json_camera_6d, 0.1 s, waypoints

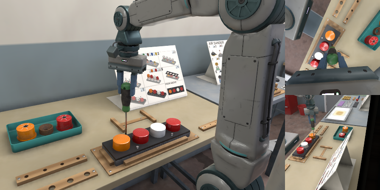R -52 -14 716, -6 91 40, -94 -19 28, 31. Base. Camera 1351, 6 -92 -40
{"arm": {"position": [-0.052, -0.014, 0.716], "rotation": [-0.333, 0.362, -0.871, -0.941, -0.186, 0.283], "gripper": 0.031}, "base": [0.000, 0.000, 0.000]}

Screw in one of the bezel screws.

{"arm": {"position": [-0.052, -0.010, 0.717], "rotation": [-0.044, 0.400, -0.915, -0.997, -0.074, 0.015], "gripper": 0.021}, "base": [0.000, 0.000, 0.000]}
